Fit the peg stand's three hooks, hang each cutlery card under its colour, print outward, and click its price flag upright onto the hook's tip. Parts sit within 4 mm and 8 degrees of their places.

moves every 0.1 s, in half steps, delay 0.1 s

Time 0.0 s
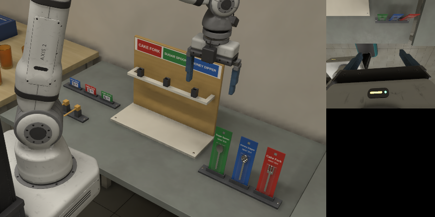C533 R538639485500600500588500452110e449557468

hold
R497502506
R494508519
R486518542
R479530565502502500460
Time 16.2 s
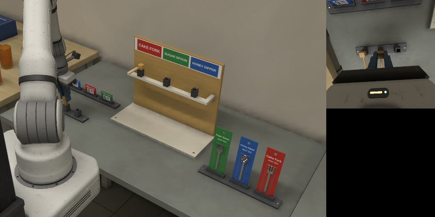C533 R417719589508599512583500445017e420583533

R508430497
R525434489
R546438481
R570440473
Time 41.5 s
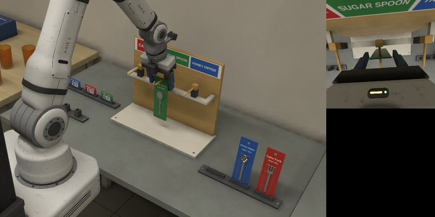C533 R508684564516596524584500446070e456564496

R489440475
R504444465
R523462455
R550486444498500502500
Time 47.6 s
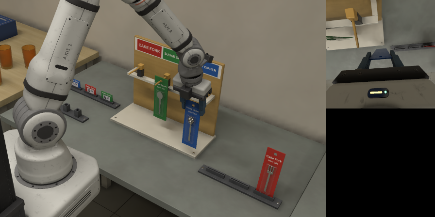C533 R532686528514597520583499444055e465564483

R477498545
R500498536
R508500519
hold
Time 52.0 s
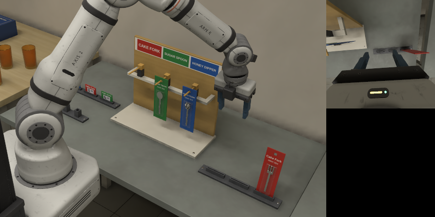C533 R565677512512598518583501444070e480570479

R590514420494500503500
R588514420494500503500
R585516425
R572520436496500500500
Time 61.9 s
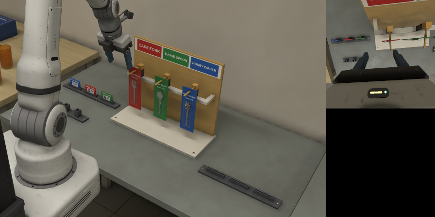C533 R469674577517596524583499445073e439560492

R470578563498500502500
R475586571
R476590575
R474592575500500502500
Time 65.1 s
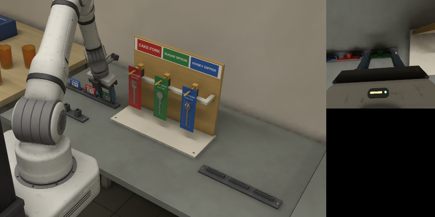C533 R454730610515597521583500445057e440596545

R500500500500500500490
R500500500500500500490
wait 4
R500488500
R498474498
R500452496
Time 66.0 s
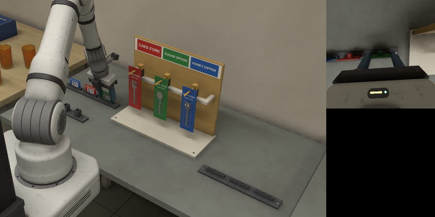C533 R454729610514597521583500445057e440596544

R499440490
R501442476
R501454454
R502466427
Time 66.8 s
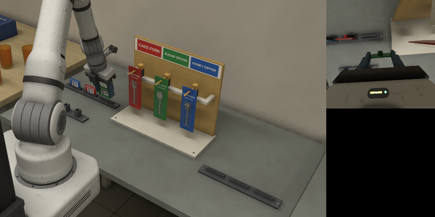C533 R455712588514597522583500445057e440578527

R536460402
R551456412500500498500
R564452421
R575450432
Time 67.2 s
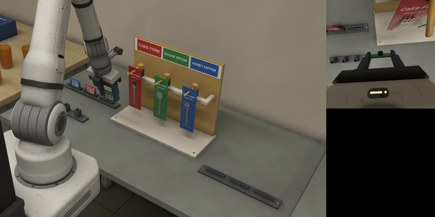C533 R463703570515596523583500445057e442568511

R582450439
R585450445502500500500
R585450447
R583450447
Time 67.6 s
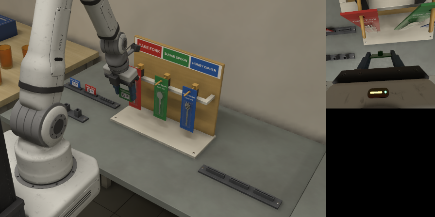C533 R480693558515596524583501445057e446562496

R579454451500500498500
R569462467
R559472484
R543482506
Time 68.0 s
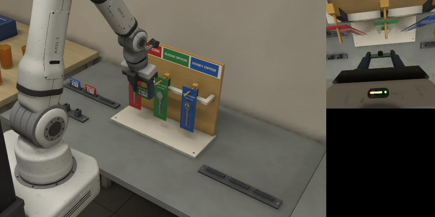C533 R495685549515596524583501445057e447559486

R530492515
R513498513
hold
hold
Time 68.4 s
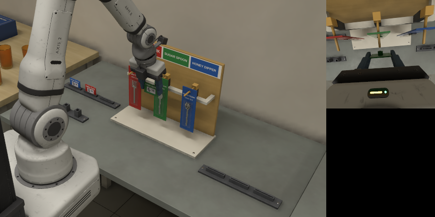C533 R500683551515596524583500445057e449560487

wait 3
R500500500
hold
hold
R505498506
R507498511500502498500
R510498515
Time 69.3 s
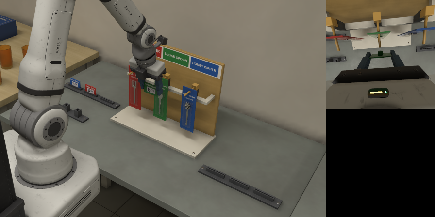C533 R500683551516596524583500445057e449560487

R510498515
R512498515
R514500519
R516502522
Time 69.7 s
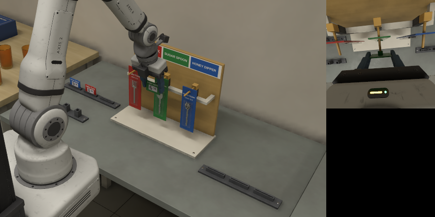C533 R502683554516596523583499444057e451561489

R512502517
R507500509
R502502504
R500502500
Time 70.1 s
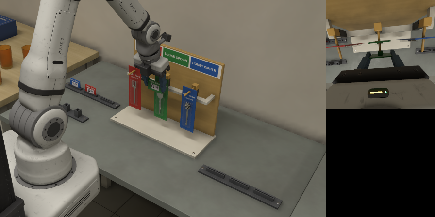C533 R503683556516596522583500444057e452561491

R498502496
R498502496
hold
R498500496
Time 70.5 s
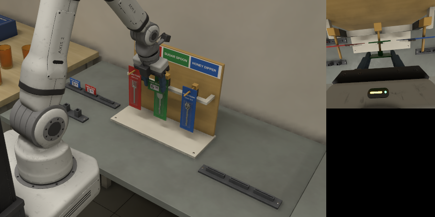C533 R503683556517596524583499444057e451561490

hold
hold
R498500496500500500516
hold
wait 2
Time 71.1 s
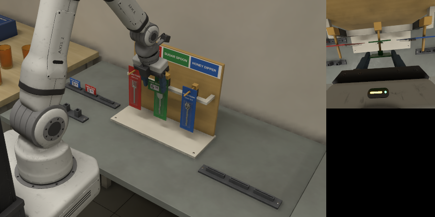C533 R503683555517596524583499444066e451561490

hold
hold
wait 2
R493498489
R484496478
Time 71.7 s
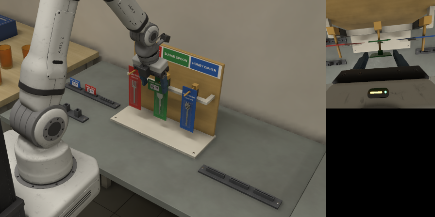C533 R502683555517596524583499444073e451561490

R466494467
R453496471
R443504498
R439514531
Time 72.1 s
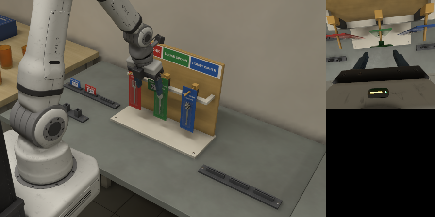C533 R497682550517596524583499444073e447559485

R432522561498500502500
R422526577
R416526583
R416528585
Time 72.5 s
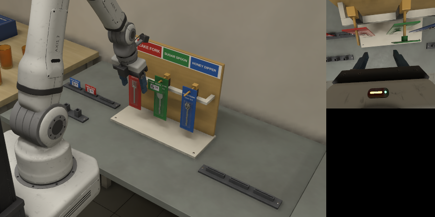C533 R483686560516596523583499444073e444560491

R421530587500498502500
R423534589
R425538590500500502500
R427542592
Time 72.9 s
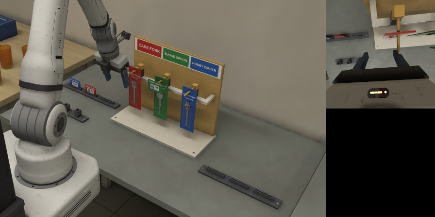C533 R467692577516596523583499444073e442565505

R433544593500500502500
R438546595
R440548595
R440548595500500502500
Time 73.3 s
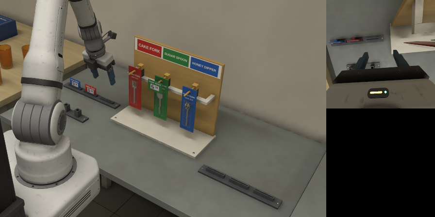C533 R453701595515596522583500444073e437574521

R441548593
R445548590
R454550575500498500500
R466548558
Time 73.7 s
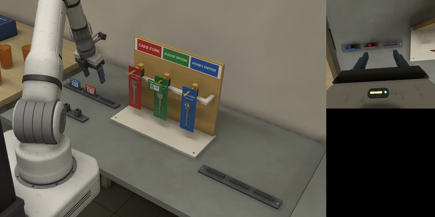C533 R441711614515597522583500444073e432586537

R479542534
R492534515
R498520504
hold
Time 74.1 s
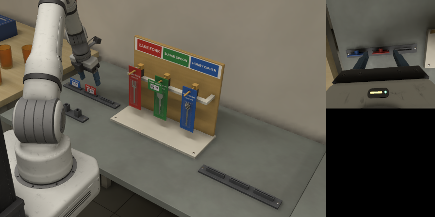C533 R436720622515597521583499445073e429596545

hold
hold
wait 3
R500508498
R500518498
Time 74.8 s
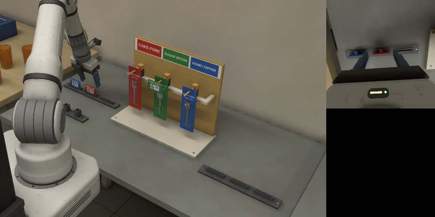C533 R436721622515596522583500445073e429596545

R500534498498500500500
R500542500
R500538500
R500526500500500502500
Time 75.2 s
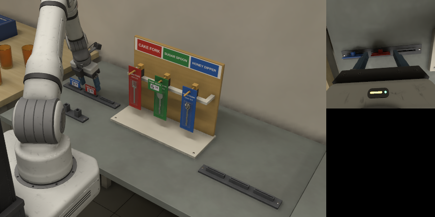C533 R436727622515597521583499445073e429600548

R500512498
hold
hold
R500498500500500500460
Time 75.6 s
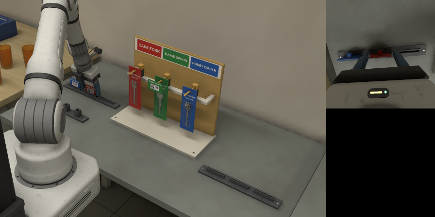C533 R436730622514597521583500445073e429602549

R500500500500500500460
R500500502500500500460
R500500500500500500460
R500498500500500500460
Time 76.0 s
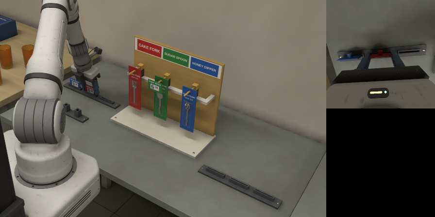C533 R436730622514597521583500445058e429602549

R500498500500500500490
R500500500500500500490
R500500500500500500490
hold
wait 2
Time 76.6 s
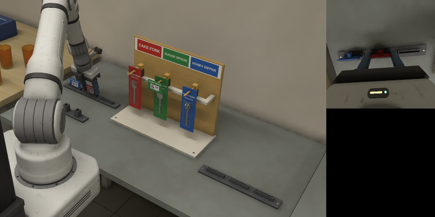C533 R436730622514597521583500445057e429602549

hold
R500486500
R500470498
R502446496
R507434487
R519434470
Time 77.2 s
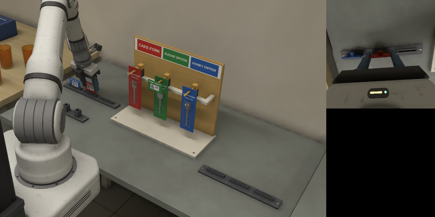C533 R436725622514597521583500445057e430598547

R531444448
R545448427
R551446414500500498500
R556446406502500498500
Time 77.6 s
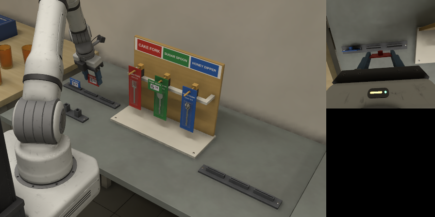C533 R442713613514597521583500445057e433587537

R556446406
R556446406
R556444406
R558444405500502498500
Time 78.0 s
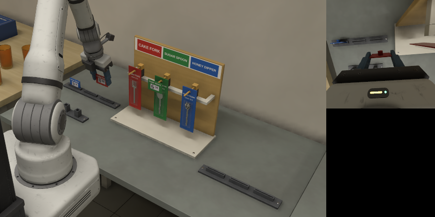C533 R453702594514596522583501445057e438573521

R558444405
R557446408
R553450414500500500500
R549456432
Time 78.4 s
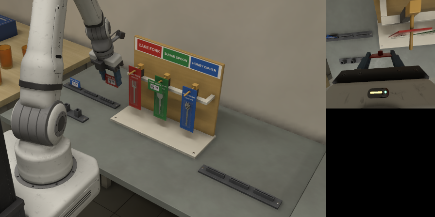C533 R465691575515596523583500444057e441564502

R543464453
R537478484
R527490509
R516498514
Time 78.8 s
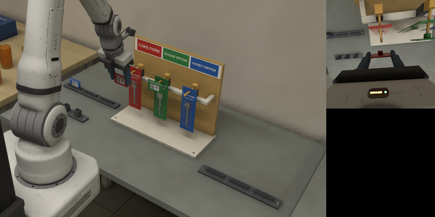C533 R474683565515596523583501444057e441560491

R507500507
hold
R500498500
hold
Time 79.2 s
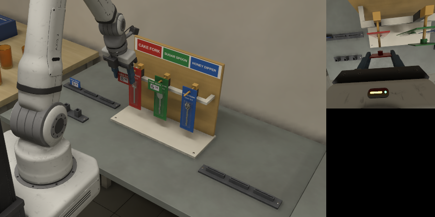C533 R476683567515596523583500444057e442560492

hold
hold
R505500506502500498500
R507500511
R510500515
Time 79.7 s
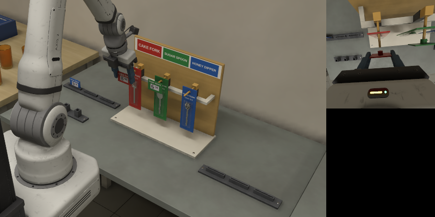C533 R476683567515596523583500444057e442560493

R510500515
R512498515
R512498517
R512500517
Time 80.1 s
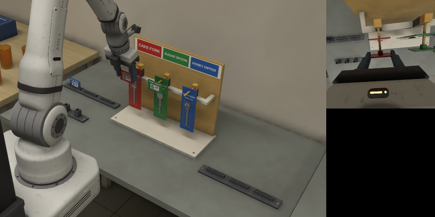C533 R478683570516596523583500444057e443561495

R509500513
R505500510
R502502504
R500502500
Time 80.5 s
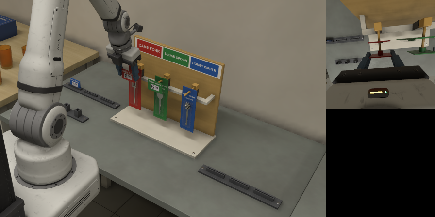C533 R479683572515596522583500444057e444562496

R498502496
R496500496
R498500496
hold
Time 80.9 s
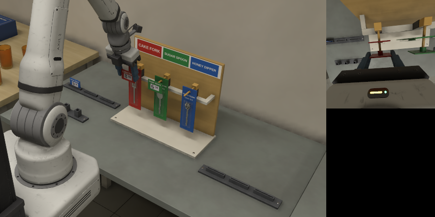C533 R479683571516596524583500444057e444561495

hold
R498500496500500500516
hold
hold
hold
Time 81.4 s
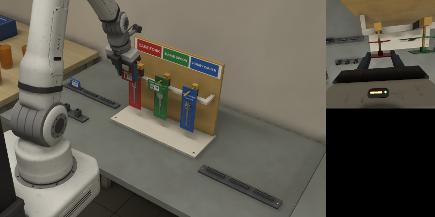C533 R479683571516596524583500444057e444561495

hold
hold
hold
hold
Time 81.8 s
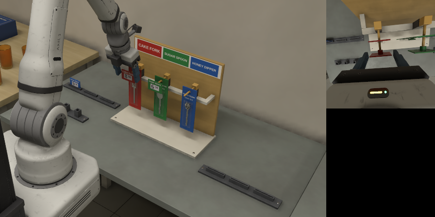C533 R478683571516596524583500444073e443561495

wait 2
R493498491
R484496478
R468496467
R458498468
